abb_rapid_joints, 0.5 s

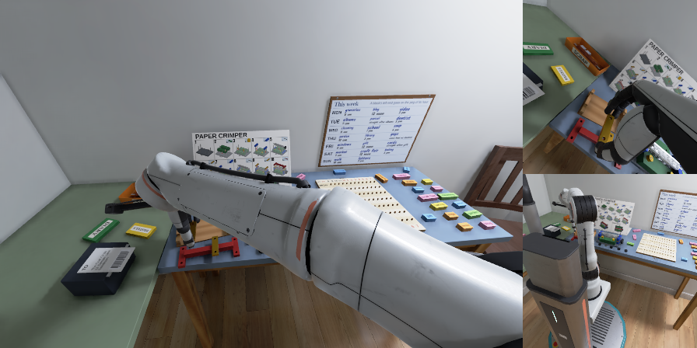R joints -46 -11 113 -45 60 37, 456 309 122, 0 0 -100, 99 11 0, 67, tips 21 21 177, 34 109 178, 9 109 178, -14 58 81, -31 59 73. Torso joints 290. Base. Camera 29 148 577, 84 -9 -54, -11 -99 0
MoveAbsJ [-45.5,-10.8,113.4,-45.2,59.8,36.5], vmax, fine, tool0;
g_MoveTo 66.8;
Set_thumb [21.4,21.0,176.7];
Set_index [33.5,108.7,178.5];
Set_middle [9.1,109.5,178.2];
Set_ring [-14.2,58.2,81.0];
Set_little [-30.6,58.9,73.2];
Set_torso [290.0];
Set_base [0.0,0.0,0.0];

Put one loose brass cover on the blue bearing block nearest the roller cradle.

MoveAbsJ [-30.8,-14.0,113.4,-37.3,57.6,22.8], vmax, fine, tool0;
g_MoveTo 52.2;
Set_thumb [22.3,33.2,174.8];
Set_index [32.7,102.3,177.8];
Set_middle [9.1,102.9,176.9];
Set_ring [-15.0,61.6,78.9];
Set_little [-30.5,59.8,72.5];
Set_base [0.0,0.1,0.0];
